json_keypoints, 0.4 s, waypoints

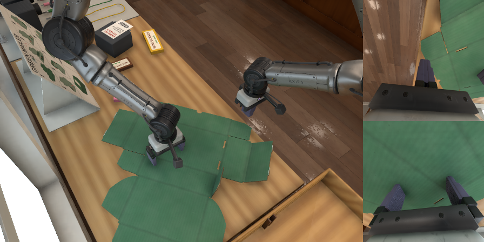R 162 -1 15, 0 0 -100, 93 -37 0, 94. L -98 150 81, 1 0 -100, 94 -34 1, 0. Base. Camera 551 313 858, -50 -33 -80, -57 82 2
{"right": {"points": [161.6, -1.0, 134.8, 108.8, 20.3, 14.8, 214.3, -22.1, 14.8]}, "left": {"points": [-98.3, 150.4, 201.0, -88.2, 146.6, 81.1, -107.0, 153.5, 81.0]}, "base": [0.0, 0.0, 0.000]}

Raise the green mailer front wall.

{"right": {"points": [161.3, -1.5, 125.9, 108.7, 20.2, 5.9, 214.4, -22.3, 5.9]}, "left": {"points": [-103.0, 85.7, 157.1, -93.0, 88.1, 37.1, -112.3, 83.0, 37.1]}, "base": [0.0, 0.2, 0.000]}
